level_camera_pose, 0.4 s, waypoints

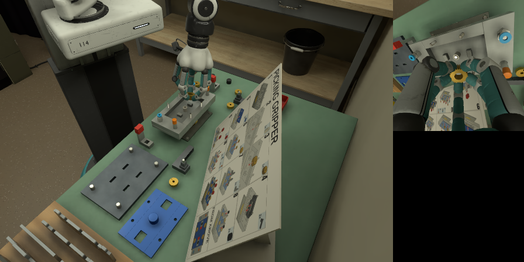R -27 529 649, -15 96 -24, 96 8 -28, 23, tips 0 -19 146, 19 -6 146, 11 16 146, -11 15 146, -18 -6 145. Base. Camera 636, -1 73 68, 100 2 0
R493632412485596476596508472023t500500500i500500500m500500500r500500500l500500500 B500500500

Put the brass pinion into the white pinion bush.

R489634412484596475596509472008t500515492i479509487m487482487r513484488l519506489
